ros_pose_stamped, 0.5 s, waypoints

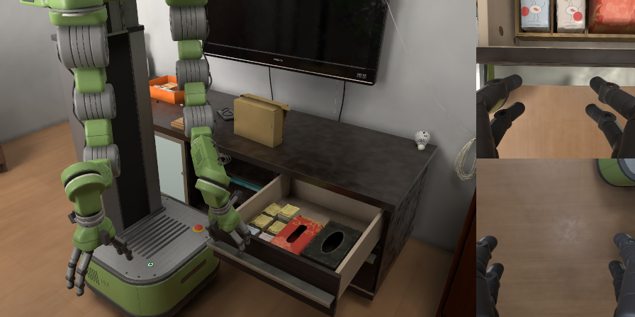R 318 -415 545, 0 0 -100, 0 100 0, 126, tips 18 -74 147, 18 74 147, -18 74 147, -18 -74 147. L 446 -55 463, -1 31 -95, 100 -1 -1, 76, tips 18 46 147, 18 -46 147, -18 -46 147, -18 46 147. Base. Camera 1052 -840 1271, -52 71 -47, 80 59 0
right_pose: {position: {x: 0.3184, y: -0.4154, z: 0.5445}, orientation: {x: 0.000, y: -1.000, z: 0.000, w: 0.001}}
right_gripper: {position: 0.1261}
right_thumb: {thumb_x: 0.0184, thumb_y: -0.0738, thumb_z: 0.1467}
right_index: {index_x: 0.0184, index_y: 0.0737, index_z: 0.1467}
right_middle: {middle_x: -0.0184, middle_y: 0.0737, middle_z: 0.1467}
right_ring: {ring_x: -0.0184, ring_y: -0.0737, ring_z: 0.1467}
left_pose: {position: {x: 0.4456, y: -0.0548, z: 0.4625}, orientation: {x: -0.701, y: -0.696, z: -0.107, w: 0.112}}
left_gripper: {position: 0.0757}
left_thumb: {thumb_x: 0.0184, thumb_y: 0.0459, thumb_z: 0.1467}
left_index: {index_x: 0.0184, index_y: -0.0458, index_z: 0.1469}
left_middle: {middle_x: -0.0184, middle_y: -0.0456, middle_z: 0.1470}
left_ring: {ring_x: -0.0184, ring_y: 0.0458, ring_z: 0.1469}
base: {forward: 0.0000, left: 0.0000, turn_left: 0.000}

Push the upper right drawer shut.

right_pose: {position: {x: 0.3185, y: -0.4155, z: 0.5444}, orientation: {x: 0.000, y: -1.000, z: 0.000, w: 0.001}}
left_pose: {position: {x: 0.4463, y: -0.0591, z: 0.4340}, orientation: {x: -0.698, y: -0.700, z: -0.106, w: 0.107}}
left_gripper: {position: 0.0761}
left_thumb: {thumb_x: 0.0184, thumb_y: 0.0461, thumb_z: 0.1467}
left_index: {index_x: 0.0184, index_y: -0.0461, index_z: 0.1470}
left_middle: {middle_x: -0.0184, middle_y: -0.0459, middle_z: 0.1470}
left_ring: {ring_x: -0.0184, ring_y: 0.0461, ring_z: 0.1469}
